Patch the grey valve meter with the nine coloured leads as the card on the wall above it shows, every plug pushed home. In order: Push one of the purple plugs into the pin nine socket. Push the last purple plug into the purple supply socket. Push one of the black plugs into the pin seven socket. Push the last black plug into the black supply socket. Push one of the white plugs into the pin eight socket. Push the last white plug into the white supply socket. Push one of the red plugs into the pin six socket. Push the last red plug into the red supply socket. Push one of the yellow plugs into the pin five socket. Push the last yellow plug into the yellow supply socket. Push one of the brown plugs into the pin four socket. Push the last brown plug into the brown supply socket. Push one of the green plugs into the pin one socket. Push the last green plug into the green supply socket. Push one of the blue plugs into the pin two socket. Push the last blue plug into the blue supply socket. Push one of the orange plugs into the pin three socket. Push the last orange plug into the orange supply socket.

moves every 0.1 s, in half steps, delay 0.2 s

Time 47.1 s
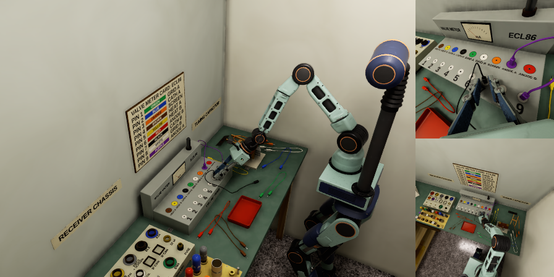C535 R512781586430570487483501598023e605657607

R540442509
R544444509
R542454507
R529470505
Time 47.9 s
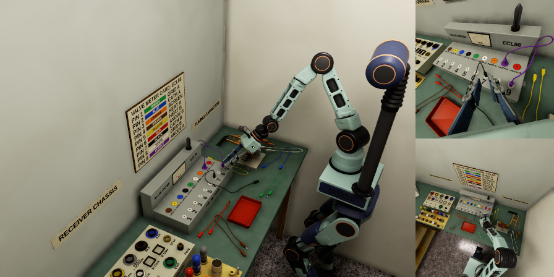C535 R524765588430570487483501598023e623644607

B499502500
B498506500
B495512500
B493519500
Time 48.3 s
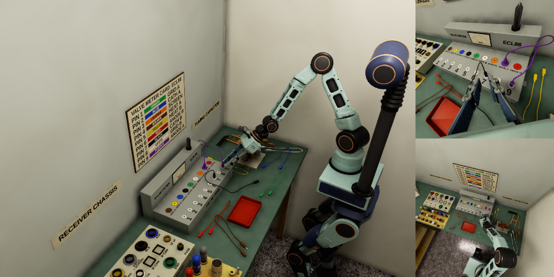C535 R524765587430570486483502598023e623644606

R500500500 B491525500
B489530500
B488532500
B487534500
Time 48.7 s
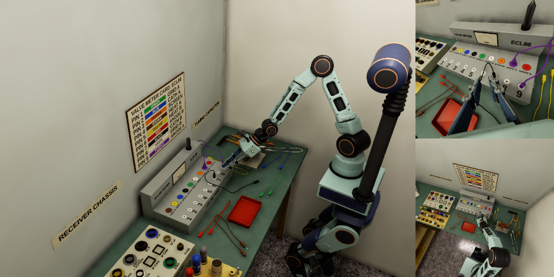C535 R522765579430570486483502598023e622644599

B487534500
B488533500
B489530500
B490527500
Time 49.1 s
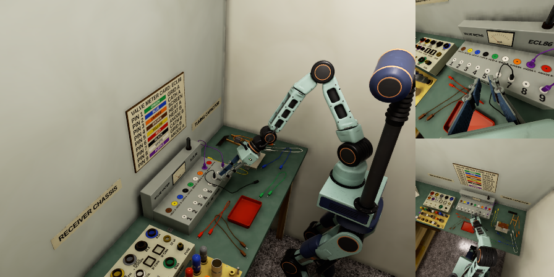C535 R518765563430570487483501598023e618644584

B492523500
B494517500
B496510500
hold
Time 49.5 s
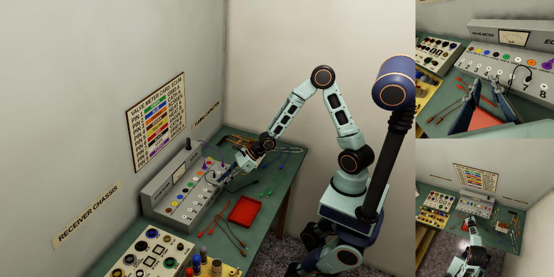C535 R515765551430570487483501598023e614644570

hold
hold
hold
R503502504500500498500
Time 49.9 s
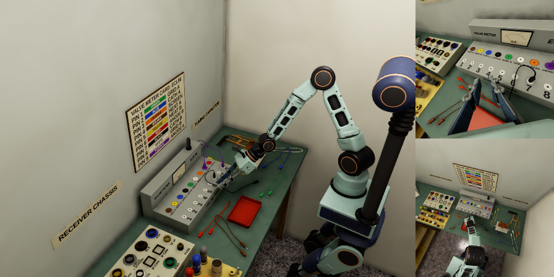C535 R515765551430570487483502598023e614644569

R518508519500498486500
R533516537501494473500
R543520549502490465500
R543522549502488463500
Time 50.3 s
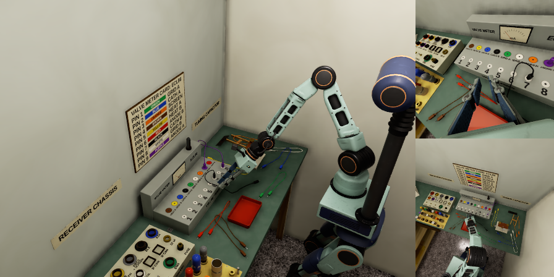C535 R518766553435575486482503598023e616644571

R542520545504486465500
R540520542508486464500
R537522540510484464500
R533522537512484465500
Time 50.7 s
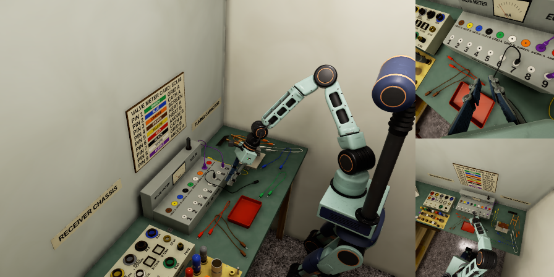C535 R527771563459589483474506596023e622650583

R530520533515486467500
R530518529516486467500
R527518528518486466500
R525520526519486468500
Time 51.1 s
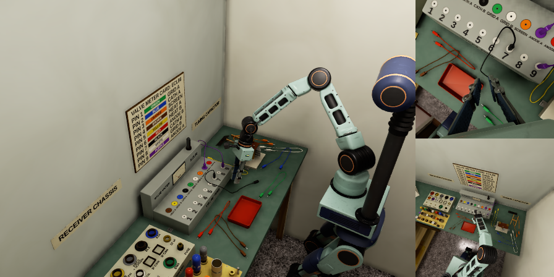C535 R535775572488599489464505593023e614654584

R523520524521488468500
R522518523521490468500
R522518523521490468500
R520518523521490468500
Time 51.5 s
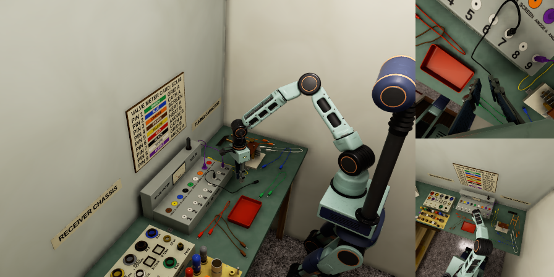C535 R540779577513599503456503590023e603659580

R520520521521492468500
R518522519523492468500
R517522517523492468500
R517522517521494468500
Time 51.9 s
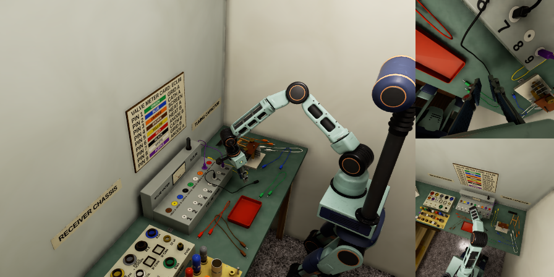C535 R544783581533593517452501587023e593665576

R519524517521496468500
R518526519521496470500
R517526517516496477500
R517522517509498484500
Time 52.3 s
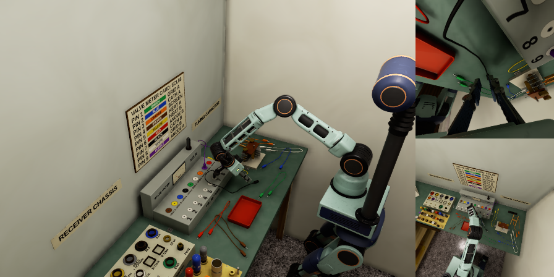C535 R548788585553578532448500586023e581676570

R512512512
hold
hold
hold
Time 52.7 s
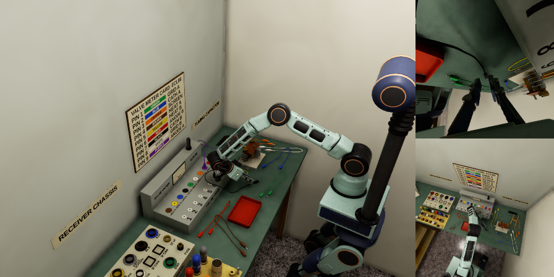C535 R551792588560571537447500585023e575685567

hold
R519508513500502500500
R537518528500504500500
R542528533500504500500
R538534530500504500500e511510530
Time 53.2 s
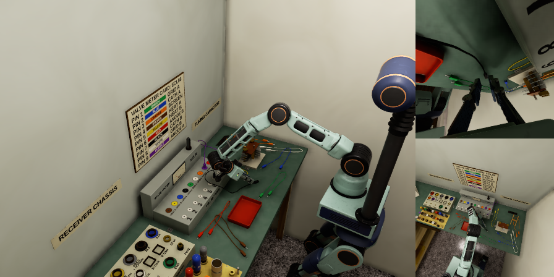C535 R552792589560571537448500585023e576684568

R523532516
R509526507
R502514502
R500506500
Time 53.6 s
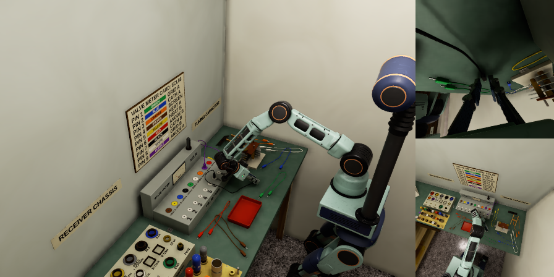C535 R560799595561571535450500587023e578686573

hold
hold
R500506500498500500490
R500506500498500500490
R500506498500500500479
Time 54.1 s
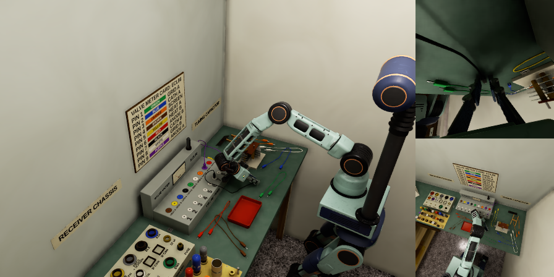C535 R560800595561570536450500587022e578687573

hold
hold
hold
hold
